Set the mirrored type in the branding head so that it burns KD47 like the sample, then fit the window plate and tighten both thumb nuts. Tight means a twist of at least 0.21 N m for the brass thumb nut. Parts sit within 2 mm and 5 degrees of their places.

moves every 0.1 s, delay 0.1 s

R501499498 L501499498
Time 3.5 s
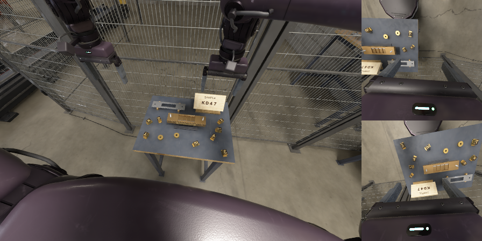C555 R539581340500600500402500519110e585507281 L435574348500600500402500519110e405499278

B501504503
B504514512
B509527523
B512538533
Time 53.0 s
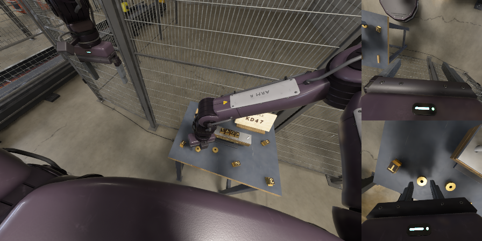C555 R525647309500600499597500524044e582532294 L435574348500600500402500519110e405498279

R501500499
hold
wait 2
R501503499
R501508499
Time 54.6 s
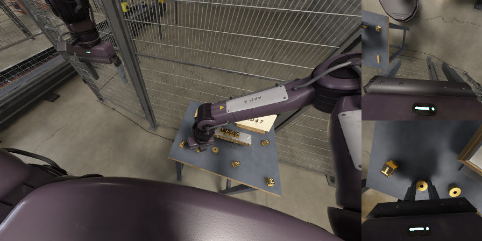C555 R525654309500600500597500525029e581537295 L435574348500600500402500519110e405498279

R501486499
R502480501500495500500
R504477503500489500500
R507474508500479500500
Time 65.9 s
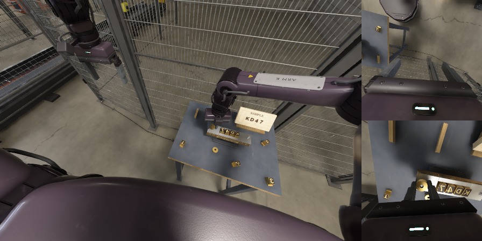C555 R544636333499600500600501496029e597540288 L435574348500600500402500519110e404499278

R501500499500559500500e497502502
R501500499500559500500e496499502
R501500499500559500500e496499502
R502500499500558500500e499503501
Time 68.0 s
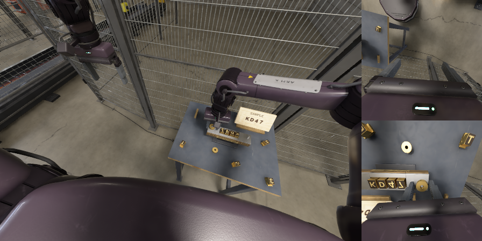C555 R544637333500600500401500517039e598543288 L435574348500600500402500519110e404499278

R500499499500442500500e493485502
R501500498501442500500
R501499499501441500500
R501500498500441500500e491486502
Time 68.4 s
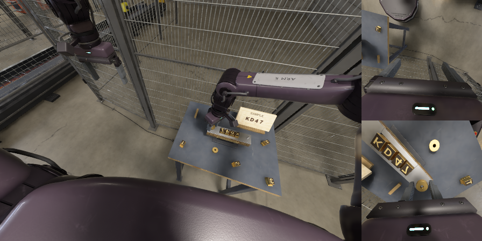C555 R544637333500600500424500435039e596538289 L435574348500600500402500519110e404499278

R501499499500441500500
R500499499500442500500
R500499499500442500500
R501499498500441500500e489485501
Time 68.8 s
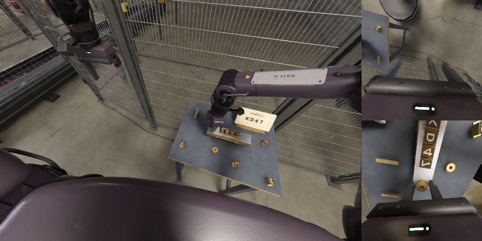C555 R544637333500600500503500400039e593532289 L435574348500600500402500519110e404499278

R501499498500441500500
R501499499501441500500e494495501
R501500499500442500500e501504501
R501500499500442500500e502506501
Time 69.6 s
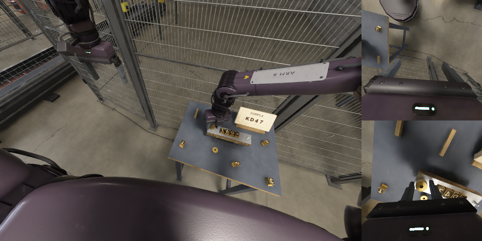C555 R544637333500600499597501525039e590527289 L435574348500600500402500519110e404499278

R501499498500441500500e499502501
R501499499501441500500e500504501
R501500498500442500500
R500500499500442500500e498501502
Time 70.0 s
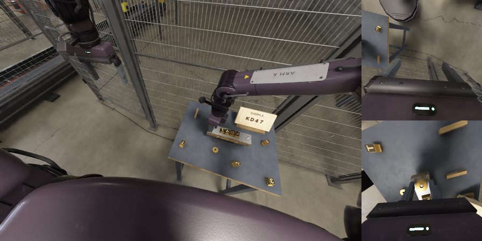C555 R544636333500600500541500591039e591527289 L435574348500600500402500519110e404499278

R500499499500441500500e500504502
R501500499500441500461e499501501
R501500499500441500500
R501499498500446500500
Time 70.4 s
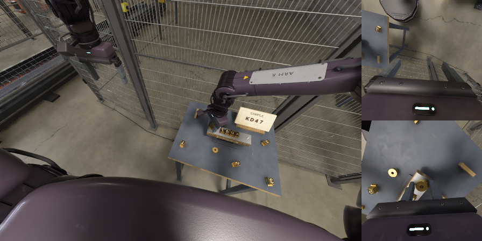C555 R544637333500600500454500589039e590527289 L435574348500600500402500519110e404499278

R500498499500467500500
R501499499500488500500
hold
hold
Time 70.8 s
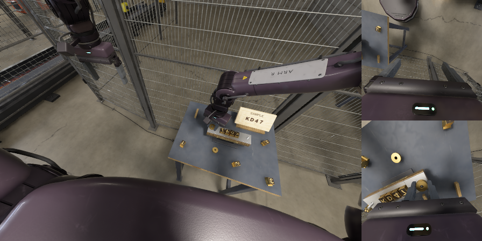C555 R544637333501600500422500563028e588524289 L435574348500600500402500519110e405499279

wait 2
R501500499500525500500
R501500499500550500500
R501500498500558501500
R501500498500559500500
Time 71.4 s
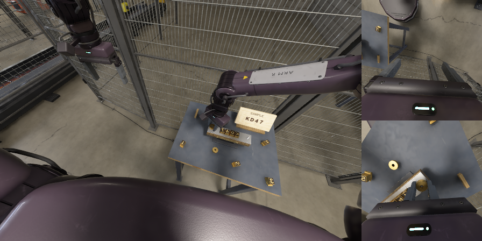C555 R544637333501600500450501587028e590527289 L435574348500600500402500519110e405499279

R501500498500559500500
R501500499500559500500
R501500499500559500500
R501500499500558500500e503513501
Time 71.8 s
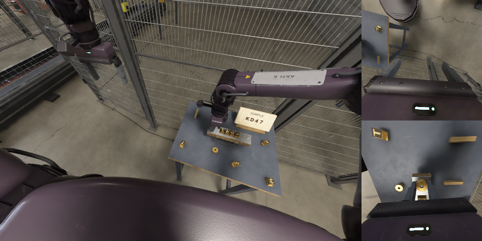C555 R544637333500600499537500593028e594534289 L435574348500600500402500519110e404499278

R501500499500558500500
R501500499500559500500
R501500499500559500500e502506500
R501500499501559500500
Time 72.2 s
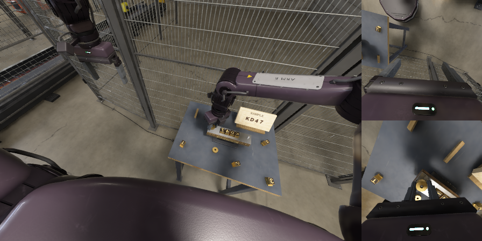C555 R544637333500600499596500529028e597540289 L435574348500600500402500519110e405499278

R501500499501558500500e498500501
R501500499500558500500e498498501
R501500499500559500500e498498501
R501500499500559500500
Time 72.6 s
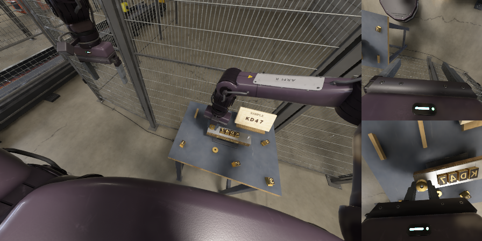C555 R544637333500600500583500444028e597540289 L435574348500600500402500519110e405499279

R501500499500558500500e499501501
R501500499500559500500e498498501
R501500499500559500500e496499502
R501500499500559500500e499502501
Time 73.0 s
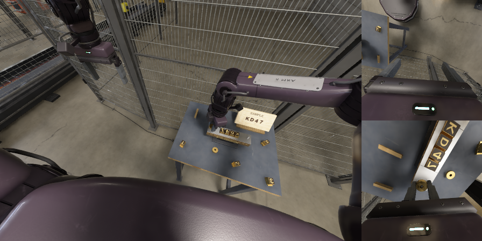C555 R544637333500600500508500400028e597540289 L435574348500600500402500519110e405499279

R501500499500559500500e497501502
R501500499500558500500e497502502
R501500499500558500500e498499501
R501500499500559500511e499502501
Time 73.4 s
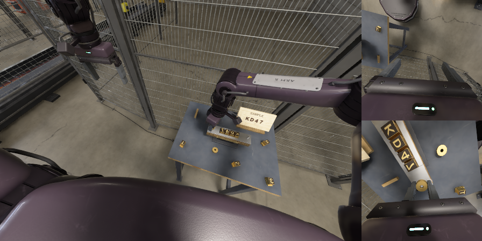C555 R544637333500600500427500431028e597541289 L435574348500600500402500519110e404499279

R501500498500559500500
R501500498500555500500e500510501
R501500498500534500500
R501500499500512500500
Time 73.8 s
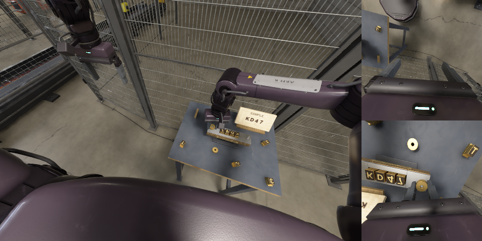C555 R544637333501600500401501512032e597543288 L435574348500600500402500519110e404499278

hold
hold
hold
hold
R500499499500475500500
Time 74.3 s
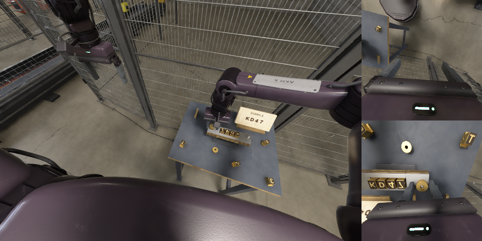C555 R544637333501600500403501522039e597543289 L435574348500600500402500519110e404498278

R500499498500450500500
R501499498500442500500e496488501
R501499499500442500500
R501499499500441500500e494486501
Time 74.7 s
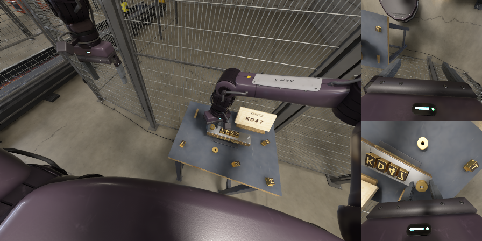C555 R544637333501600500407501464039e596540289 L435574348500600500402500519110e404499278

R501500499500441500500
R501499498500441500500e492486501
R501499498500441500500
R501499499500442501500e491486501
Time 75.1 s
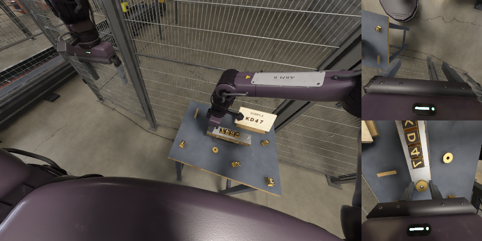C555 R544637333500600500470500405039e594534289 L435574348500600500402500519110e404499278

R500500499500442501500
R501499499500441500500
R501499498500441500500e494494501
R500499499501441500500e499501501
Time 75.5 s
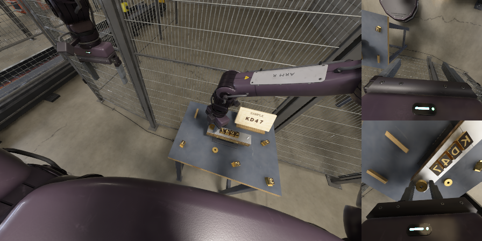C555 R544637333500600500556500417039e590527289 L435574348500600500402500519110e404499278

R501500499501442500500e499502501
R501500499500442500500e498501501
R501499498500441500500e500503501
R501499499500441500500
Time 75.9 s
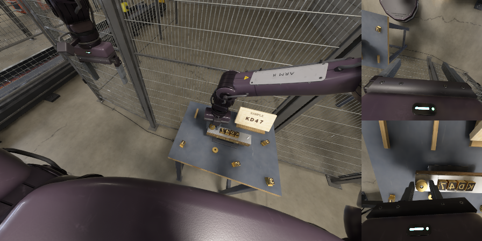C555 R544637333500600500600500491039e590527289 L435574348500600500402500519110e404499278

R501499499500441500500e496500502
R500499499500441500500e501504501
R501500498500442500500e501504501
R502500498500442500500e499502501
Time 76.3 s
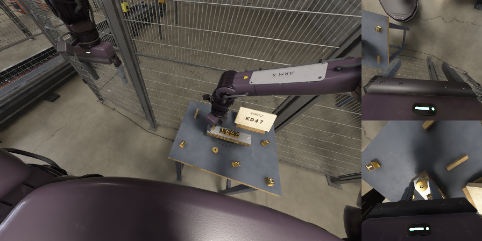C555 R544637333500600500568500573039e590527289 L435574348500600500402500519110e404499278

R501499499500441500500e500503501
R500499499500441500500
R500500499500442500461e496500502
R501499499500442500500
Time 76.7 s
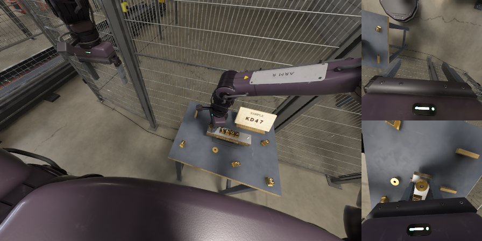C555 R544637333500600500486500599039e590527289 L435574348500600500402500519110e404499278

R501499499500445500500
R501499499500466500500
R501499498500488500500
R501499498
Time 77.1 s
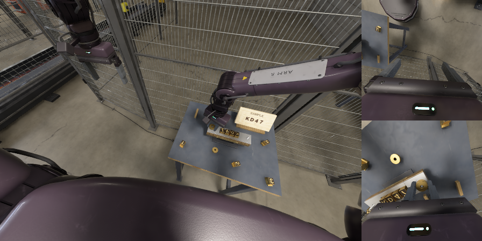C555 R544637333500600500423500564028e588524289 L435574348500600500402500519110e404499278

hold
hold
hold
R501499498500525500500
R501499498500550500500
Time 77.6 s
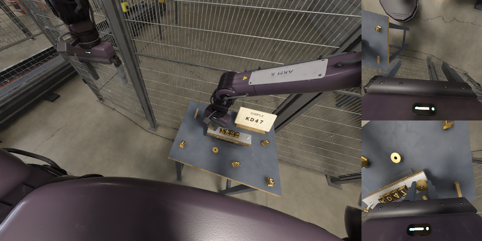C555 R544637333500600500422500563027e588524289 L435574348500600500402500519110e404499278

R501499498500558500500
R501499498500558500500
R501499498500559500500
R501499499500559500500
